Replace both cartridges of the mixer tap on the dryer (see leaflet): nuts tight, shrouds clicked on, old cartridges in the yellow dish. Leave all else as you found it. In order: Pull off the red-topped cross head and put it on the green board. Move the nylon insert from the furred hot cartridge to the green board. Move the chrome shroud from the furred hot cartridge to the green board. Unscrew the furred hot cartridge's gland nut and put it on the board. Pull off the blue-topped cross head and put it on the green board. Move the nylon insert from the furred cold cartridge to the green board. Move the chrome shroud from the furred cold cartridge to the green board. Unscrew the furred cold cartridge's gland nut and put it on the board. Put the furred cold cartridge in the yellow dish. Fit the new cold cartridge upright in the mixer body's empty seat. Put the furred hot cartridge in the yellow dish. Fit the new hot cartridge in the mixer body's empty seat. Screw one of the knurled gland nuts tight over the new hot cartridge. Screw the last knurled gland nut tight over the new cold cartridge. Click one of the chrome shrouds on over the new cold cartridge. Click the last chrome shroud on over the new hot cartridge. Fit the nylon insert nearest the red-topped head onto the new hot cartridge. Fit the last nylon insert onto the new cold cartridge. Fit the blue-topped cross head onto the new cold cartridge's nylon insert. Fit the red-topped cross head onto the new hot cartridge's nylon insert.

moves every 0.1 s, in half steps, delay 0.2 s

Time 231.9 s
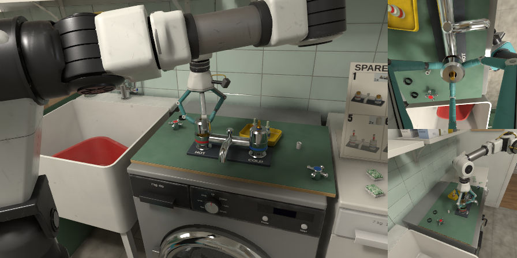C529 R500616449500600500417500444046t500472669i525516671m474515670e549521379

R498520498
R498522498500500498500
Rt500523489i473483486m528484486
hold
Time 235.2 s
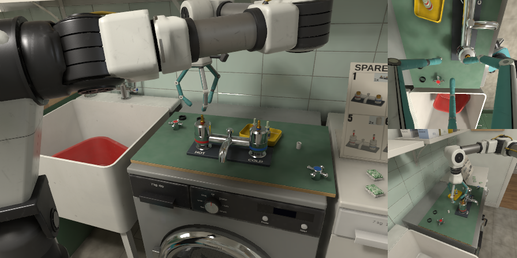C529 R499602466500600499430499428061t500463686i532518686m468519686e546527392

R496602536502462498500
R497590516502474498500
R498568506502484500500
R500538500502492500500
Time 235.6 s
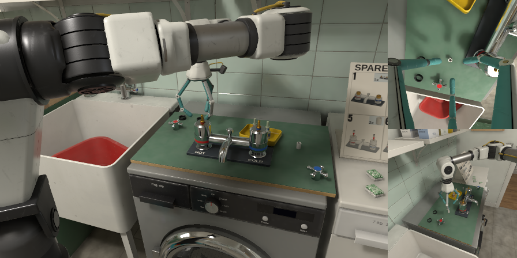C529 R498620475500600499452499413061t500463686i532518686m468519686e542533400

R498516498
hold
hold
hold
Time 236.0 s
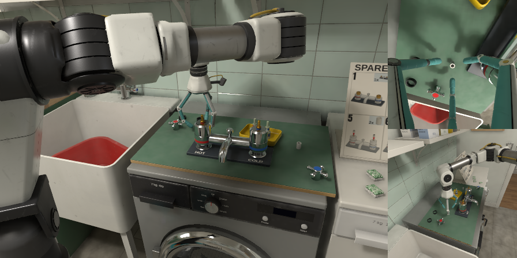C529 R499627476500600499456499410061t500463686i532518686m468519686e542534401

R496510498t500502493i498499493m502499493
R494526498t500505487i496498487m504498487
R496540498t500504487i497498487m504498487
R498542498t500504488i497498488m503498488
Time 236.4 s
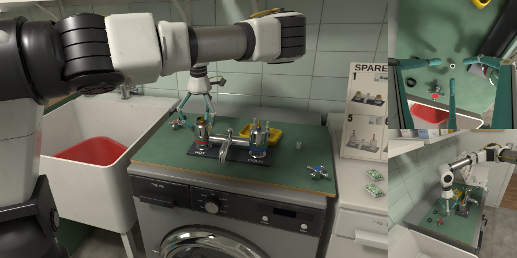C529 R498629476500600500456500410055t500466679i529517679m471517679e542535401

R500538498t500504493i497498493m503498493
R498530498t500505496i496498496m504498496
R498518498t500504499i497498499m503498499
Rt500505500i495497500m504497500
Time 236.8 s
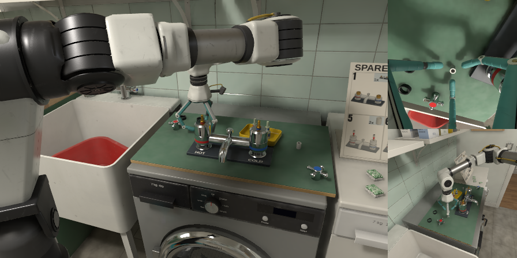C529 R498636476500600499456500410045t500472667i525514668m475515668e541537402

Rt500505500m504497500
Rt500505500i496498500m504497500
Rt500505500i496498500m505498500
Rt500505500i496498500m505498500
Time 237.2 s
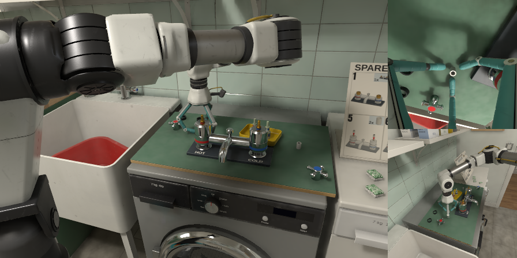C529 R498637476500600500456500410033t500478667i520511668m480511668e541537403

Rt500505500i496497500m504498500
Rt500505500i496497500m504497500
Rt500505500i496497500m504497500
Rt500505500i495498500m504497500
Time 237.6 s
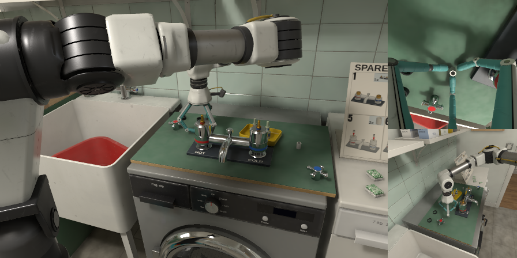C529 R498637476500600500456500410021t500484667i515508667m485509667e541537403

Rt500505500i495498500m504498500
Rt500505500i495498500m504498500
Rt500500499i499499499m501500499
Rt500502498i497498497m504498497
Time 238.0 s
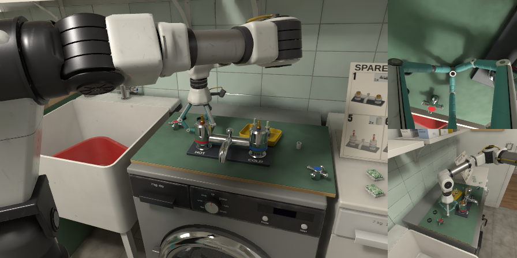C529 R498637476500600500456500410011t500490668i511506668m489506668e541537403

Rt500503497i495497496m505497496
R498494498
R498478496i496498498m504498498
R498454494t500503499
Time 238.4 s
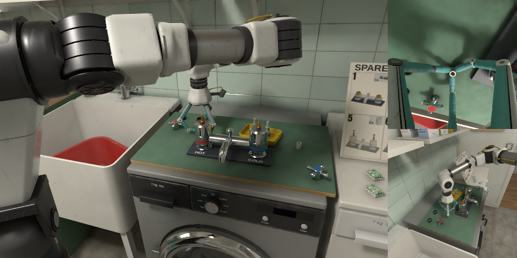C529 R498637476500600500456500410010t500490666i510506667m490506667e541537403

R499424488
R497400476
R501386458
R500384440
